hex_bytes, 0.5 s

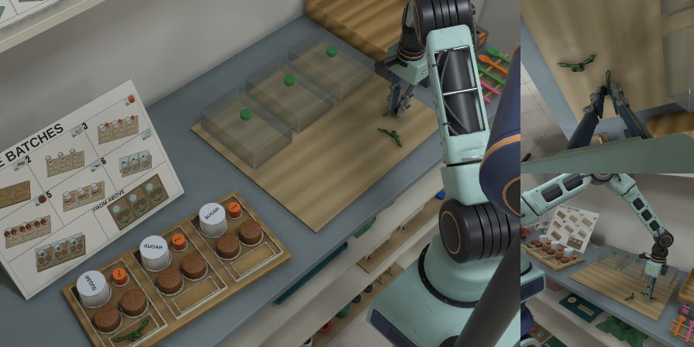R 353 1212 1172, 0 100 0, -68 0 74, 16. Base. Camera 1251, 0 79 62, 100 0 0

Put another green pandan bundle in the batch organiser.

BFF7A962C85B80183BE8F800800800
